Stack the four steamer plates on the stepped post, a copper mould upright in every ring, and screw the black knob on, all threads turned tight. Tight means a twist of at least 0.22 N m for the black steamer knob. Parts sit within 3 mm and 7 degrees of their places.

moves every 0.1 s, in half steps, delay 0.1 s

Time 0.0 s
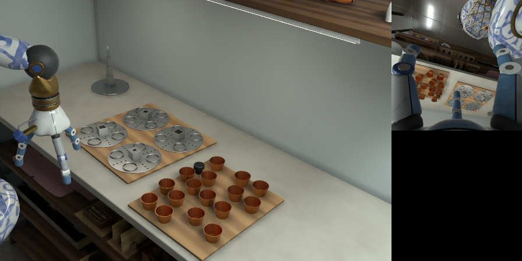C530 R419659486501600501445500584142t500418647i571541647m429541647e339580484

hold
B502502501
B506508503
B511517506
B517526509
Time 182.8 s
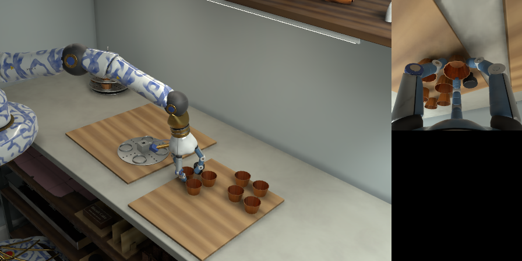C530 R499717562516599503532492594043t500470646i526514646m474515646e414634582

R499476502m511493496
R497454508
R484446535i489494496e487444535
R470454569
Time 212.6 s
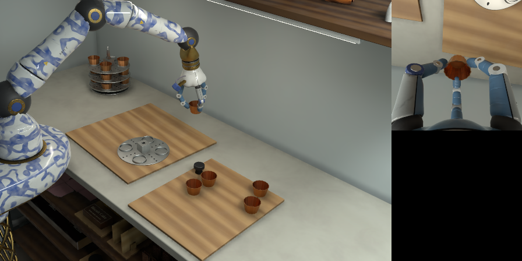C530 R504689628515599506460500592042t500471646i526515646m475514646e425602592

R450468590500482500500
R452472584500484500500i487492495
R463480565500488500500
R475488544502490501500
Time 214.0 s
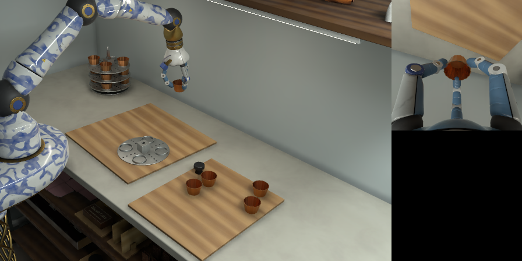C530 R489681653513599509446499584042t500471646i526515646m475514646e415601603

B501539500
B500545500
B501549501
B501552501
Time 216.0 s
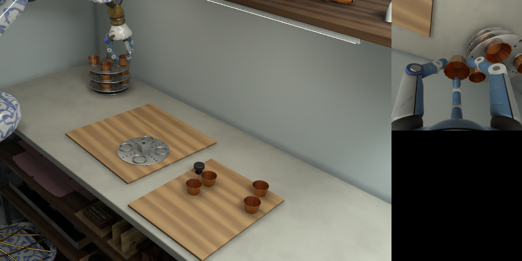C530 R432681712513599509446499584042t500471646i526515646m475514646e359601661

hold
hold
R499492519500498500500
R495484541500496500500
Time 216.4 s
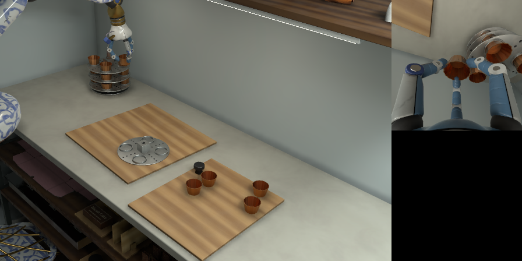C530 R432681712513599509446499584042t500471646i526515646m475514646e359601661

R493488574500494500500
R490494599500492500500
R481500610500490500500
R469500606500490500500
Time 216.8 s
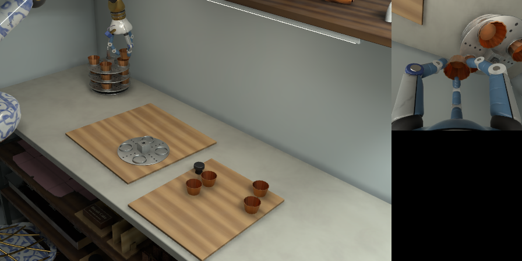C530 R431679726513599510443499582042t500471646i526515646m475514646e361610668

R443498592501490498500
R421502574501490498500
R420516555502490501500
R437538538502492501500
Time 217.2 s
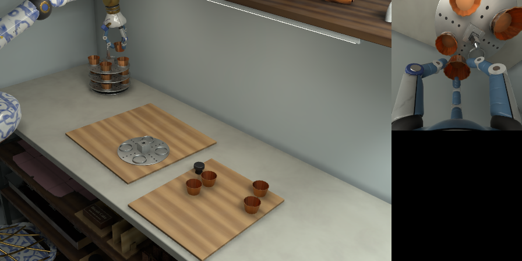C530 R422679744512599510438500578042t500471646i526515646m475514646e359621678

R467548521
R487542508
R498524499
hold
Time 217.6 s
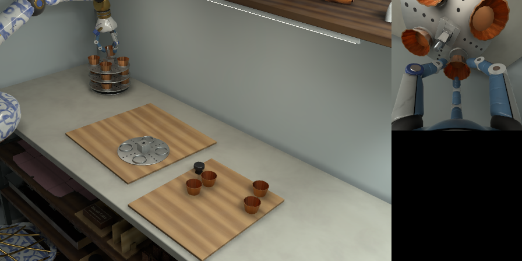C530 R411687751512599511434499575042t500471646i526515646m475514646e354620680

R500498500
hold
hold
R502508501i488490495m511495496
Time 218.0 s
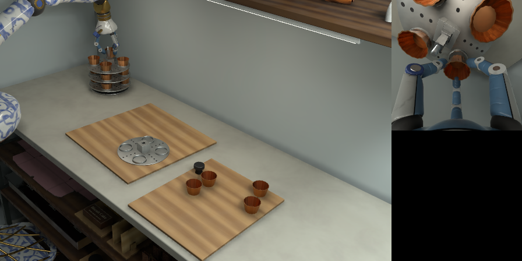C530 R411689751511599511434499575042t500471646i526515646m475514646e354620680

R502518501
R502522501
R501518498
R501510498
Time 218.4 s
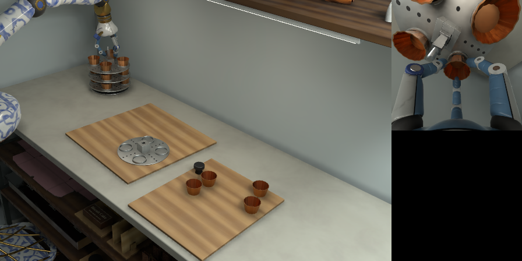C530 R412691751511599511434499575042t500471646i526514646m475514646e355621680

R500504500
hold
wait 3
R497500500i487492495m509494497
hold
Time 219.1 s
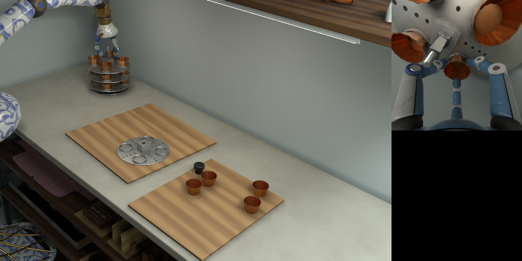C530 R412693751511599511434499575042t500471646i526514646m475514646e355621681

hold
hold
Rt500505499i494495498m505497499
Rt500499500i500499500m501500500
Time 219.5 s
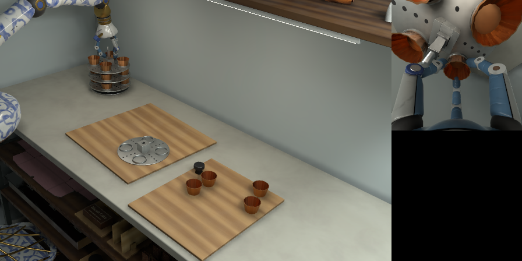C530 R411693751511599511434499575042t500471646i526514646m475514646e354621681

Ri501500500m499500500
R500502500t500499500i501501500m499501500
Rt500499500i502501500m498501500
Rt500498500i502501500m498502500
Rt500495500i504502500m496503500
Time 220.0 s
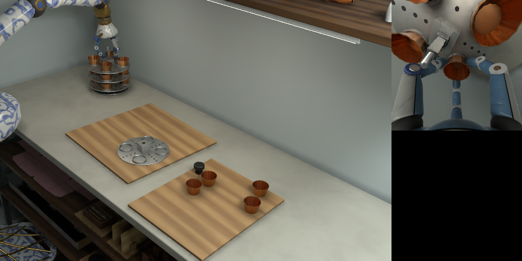C530 R411693751511599511434499575047t500469646i528515646m473515646e354621681

Ri503502500m496503500
hold
Ri501501500
R501486498t500499500
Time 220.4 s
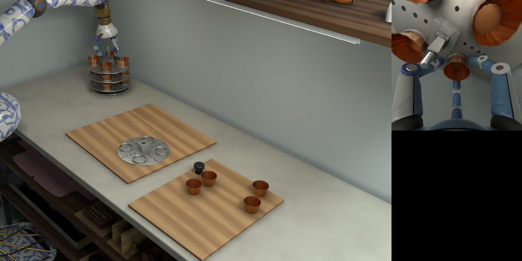C530 R411693751511599511434499575055t500464646i531517646m469518647e354621681

R501466496
R502448477502508501500
R506438445506518502500
R511440417510526503500
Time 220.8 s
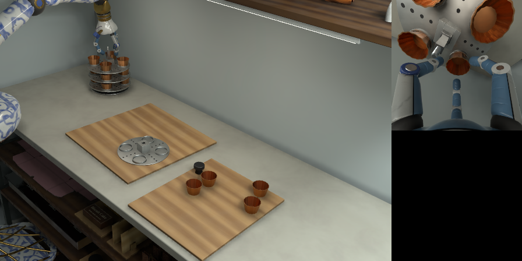C530 R412687749512599512436499577057t500463646i532518646m468518647e354618679

R515444402510530503500
R518462397510532503500e476420438
R525488394510532503500
R531510394509532504500
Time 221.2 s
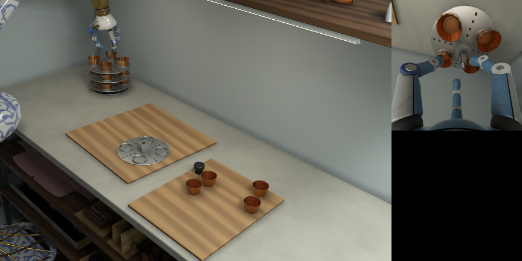C530 R415677731513598517453491588057t500463646i532518646m468518647e349598665

R535520394509532504500
R534524396510530503500
R532524395510530503500
R534524393510530503500
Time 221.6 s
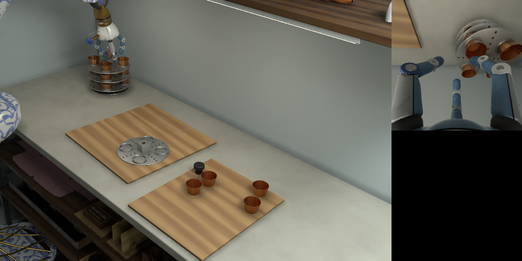C530 R421680709516596522474483595057t500463646i532518646m468518647e349589654

R534524393510530503500
R532522395509530504500
R532522395509530504500
R534524396509530501500
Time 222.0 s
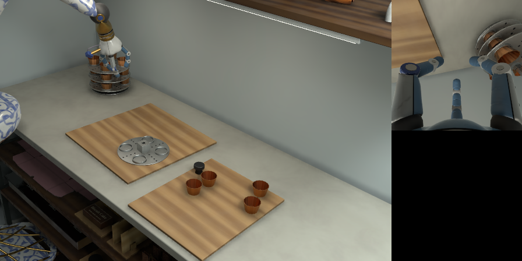C530 R428685687519595526495475597057t500463646i532518646m468518647e351586644

R534524393509530501500
R532524395510530503500e522502464
R534524396510530503500
R534524396510530503500
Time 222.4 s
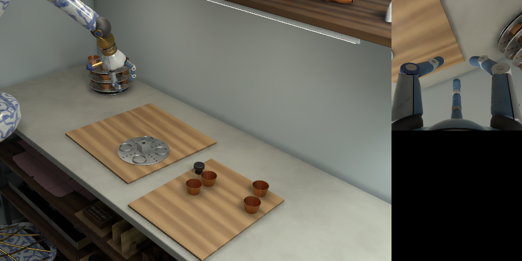C530 R435690665523593528517468593057t500463646i532518646m468518647e355585635

R534524393510532503500
R532524395512532501500
R533524398512530501500
R532524395510530503500
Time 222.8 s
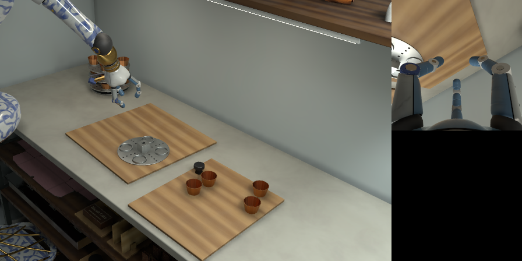C530 R443695643528591530537461584057t500463646i532518646m468518647e361588626

R534524396510530503500
R534524396510530503500
R533522398510530500500
R531524396510530500500e530530460
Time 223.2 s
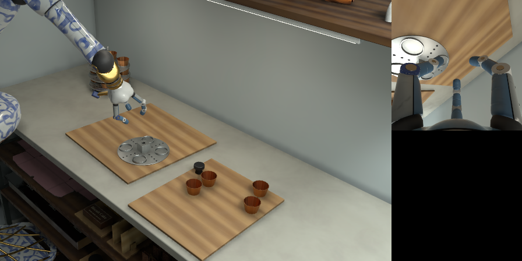C530 R450700622532589531555456571057t500463646i532518646m468518647e368592616

R530524401509530501500
R526526424507524500500
R516530455504514501500
R506526482
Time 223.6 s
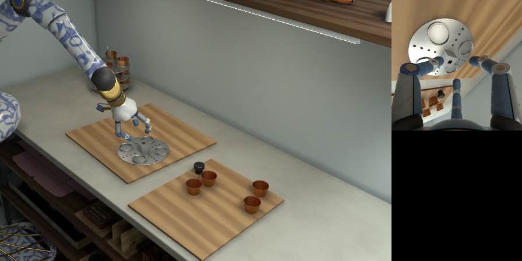C530 R456705602538588530568452555057t500463646i532518646m468518647e374599608

R501514496
hold
hold
hold
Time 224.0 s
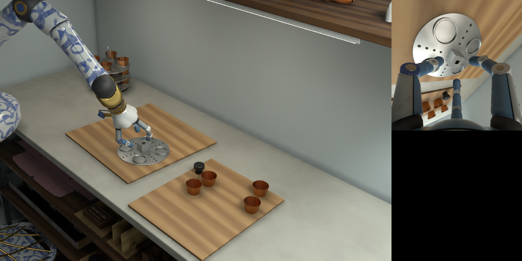C530 R457709600538588530569452553057t500463646i532518646m468518647e376602606

hold
Rt500506501i499500501m501500500
Rt500503502
Rt500504502
Rt500505501
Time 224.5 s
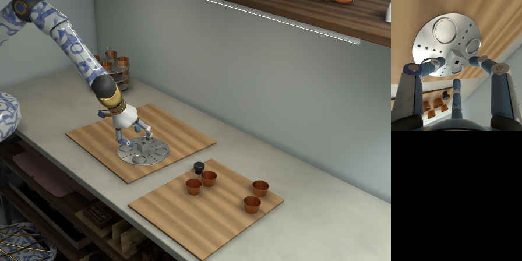C530 R457709600538588530569452554054t500467647i531518647m469518647e376601606

Rt500506500
Rt500507499
Rt500508499
Rt500507499
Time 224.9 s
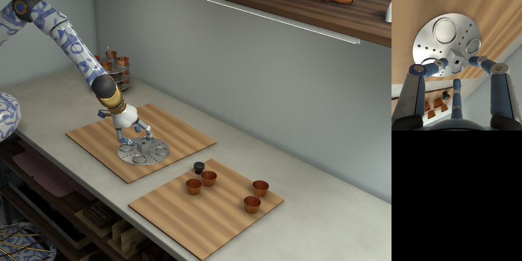C530 R457709600538588530569452554050t500472648i531518647m469518647e376601606

Rt500507499
Rt500505499
hold
hold
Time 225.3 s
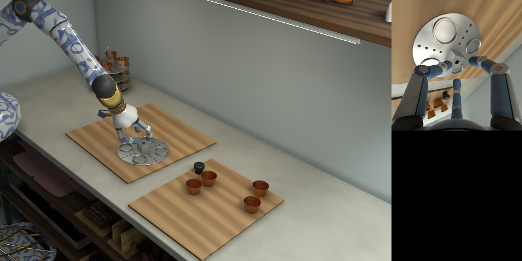C530 R457709600538588530569452554044t500482647i531518647m469518647e376601606

R500514500
R502530501
R503538502501502498500
R503538502
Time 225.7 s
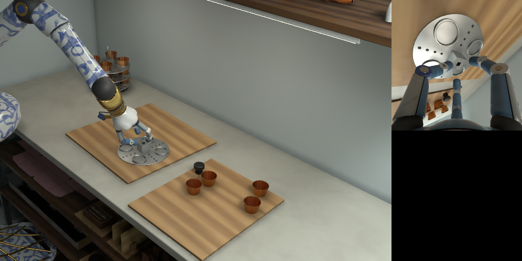C530 R457712600538588529569452554043t500483646i531518647m469518647e377603605

R505530504
R507522508
R506510505
R502504501
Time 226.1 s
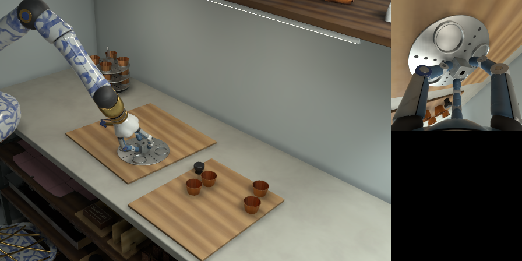C530 R458718601539587530569451553043t500483646i531518647m469518647e380607604

hold
hold
Ri497498500m502498500
Ri492495500m507496500
Ri489494500m510494500
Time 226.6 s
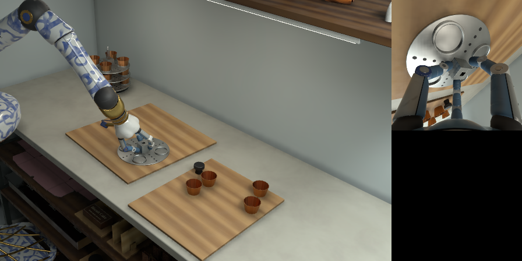C530 R458719601539587530569451553043t500483646i531518647m469518647e380607604

Ri488494499m510494500
Ri490494499m510494500
Rt500506497i492496496m507496496
Rt500517491i479488487m521489488
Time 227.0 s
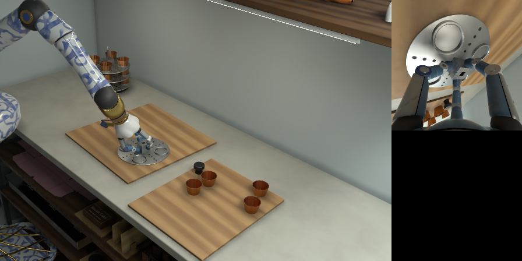C530 R458719601539587530569451553031t500483647i522512648m476513648e380607604

Rt500526484i467482476m533483477
R500496500t500526484i465481475m535481476
R499476502500498500500t500522486i465484476m535483476
R496454509500496500500t500518489i464486476m535484476
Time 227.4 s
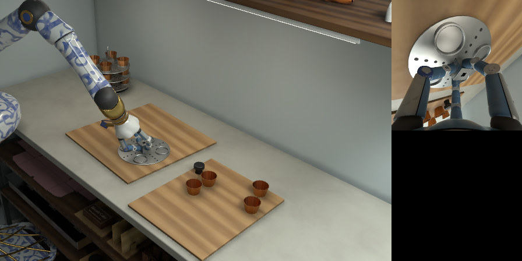C530 R458719601539587530570451553021t500491642i521508645m478510646e380607604

R485444541500484500500t500517489
R476444574500472500500i464487476m536485476
R470446595500464500500
R467446600500462500500
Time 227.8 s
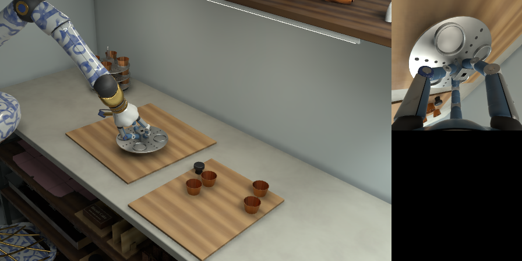C530 R456711606536587532565451558021t500491642i521508645m478509645e376601608

R467446600500462500500
R467446600500462500500t500517490i463487475m537486475
R467446600502462501500
R468448601502462501500
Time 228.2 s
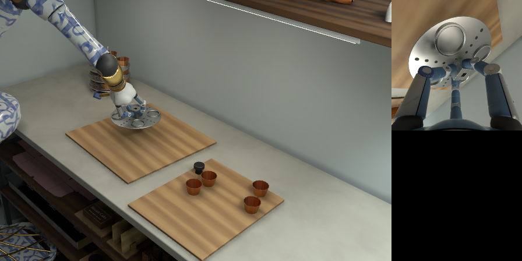C530 R448699629526588541545452575021t500491642i521509645m478510645e369594615

R470448599502462501500t500516490
R467448600500462500500m538487474e478486536
R467446600501462498500e481488536
R468446601503462500500t500515491i462487474
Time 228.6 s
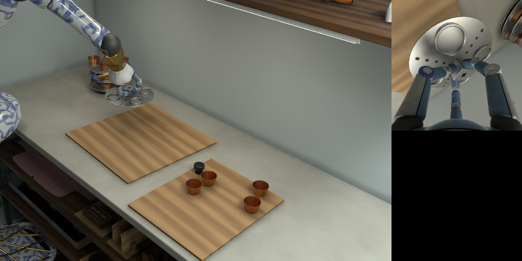C530 R441688650513588546524452584021t500492643i521509645m478510645e364589622

R468448598502462501500
R470448599500462500500
R468448601500462500500t500514492i462488475m539486473
R468448601502462501500
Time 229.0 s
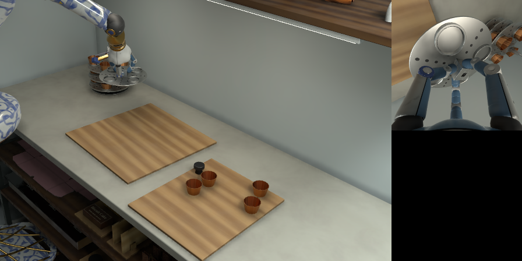C530 R434677671501588548500452588021t500492643i521509645m478510645e361588628

R467456602502462501500
R466464604503464500500
R464474607503464500500t500513492i461488473m539487473
R464482610502462501500
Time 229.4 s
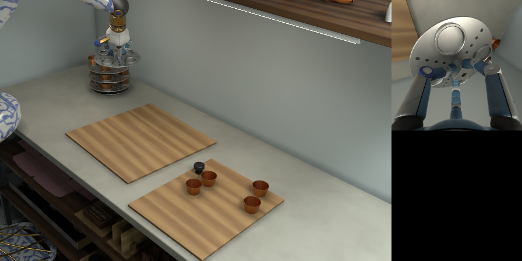C530 R427669693488588546476452585021t500491643i521509646m478510645e362590636

R464492610502462501500t500512493i461489474
R466498611503462500500
R465498608501464498500
R466498601500466500500
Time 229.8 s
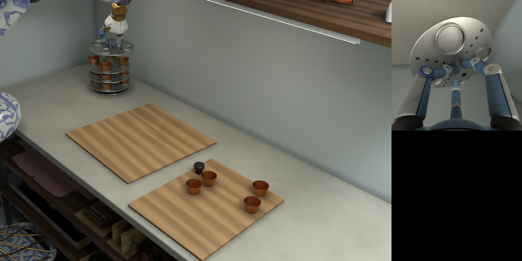C530 R419666715475588541454452575021t500491643i521509645m478510645e367599647

R476506574502476501500
R486512542503486500500t500511494i461490474m539488473
R494508518
hold
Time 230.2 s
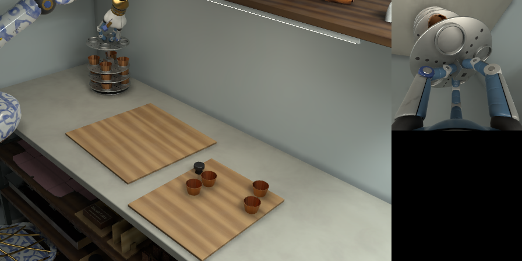C530 R414668731468588535441452565021t500491643i521509645m478510645e370612658

Rt500510494m539489473
hold
Rt500510495i461491474
Rt500509495m539489474
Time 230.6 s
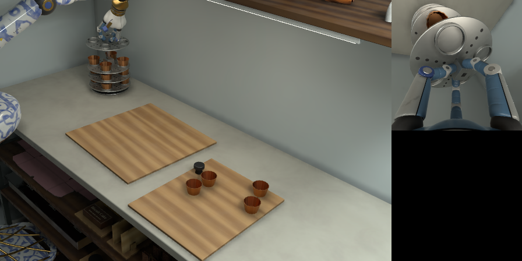C530 R414668732468588536441452565021t500491643i521509645m478510645e370612659

R498506499
R498520499497502498500
R498530499495504496500
R500530500t500508496i460491474
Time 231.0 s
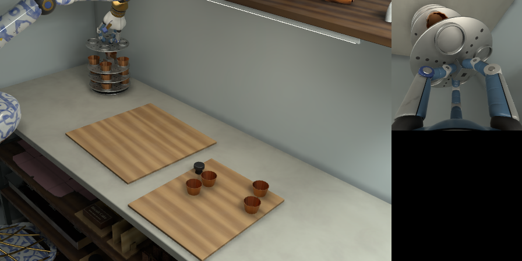C530 R413671732469588535441453565021t500491643i521509645m478510645e370612659

R500522500498500499500m539490474
R498510499i460492474m539490473
hold
Rt500507496m540490473
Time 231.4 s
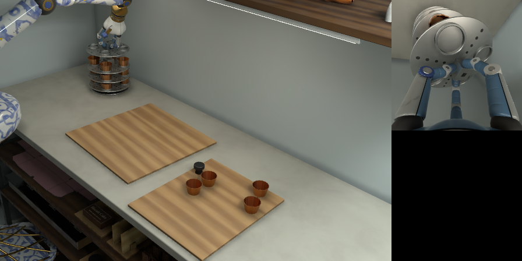C530 R413676732470589534441455567021t500491644i521509645m478510645e370612659

R501496498
R501498498
R501502498498500499500t500507497
R500504500t500506497m540491473
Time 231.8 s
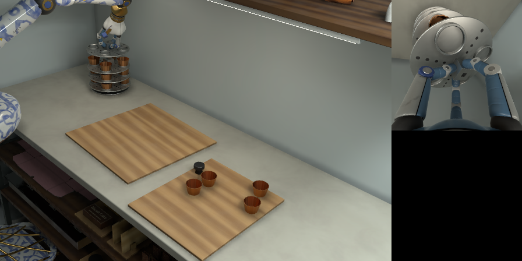C530 R413676732470589534441455567022t500491643i521509645m478510645e370612659

R500508500500500497500
R500506500
hold
hold
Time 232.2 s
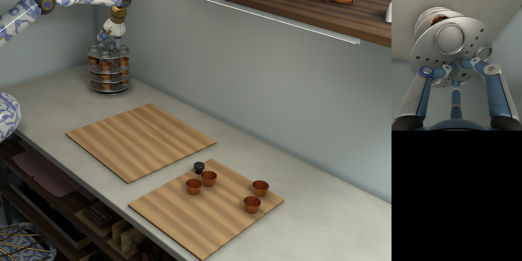C530 R414678732472590533440456567022t500491644i521509645m478510645e370612659

R500516500500498500500
R500532500500496500500t500506497
R500534500
R501520498
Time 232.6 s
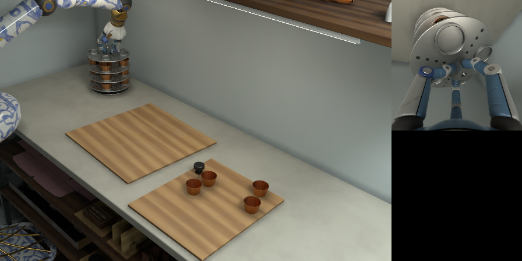C530 R414682732471590532439457566022t500491644i521509646m478511645e370613660

R501508498
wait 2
R500498500t500504498i467491480m533489479
Rt500501500i488497496m512497496
Rt500499500i500501500m500501500
R500496500t500499500i501501500m499501500
Rt500498500i501501500m499501500
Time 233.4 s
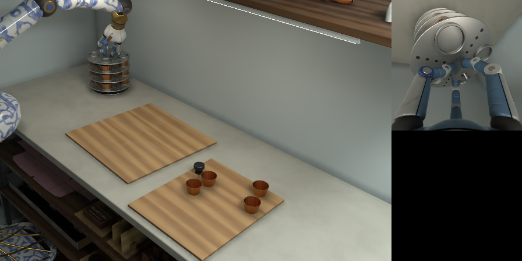C530 R414684732471590532439457566024t500490644i522509646m477511646e371614660

R501494498t500498500i501501500m499501500
R507482490t500492501i503504500m496504500
R516468482t500482502i509509500m490508500
R526448472t500477502i513510500m487509500
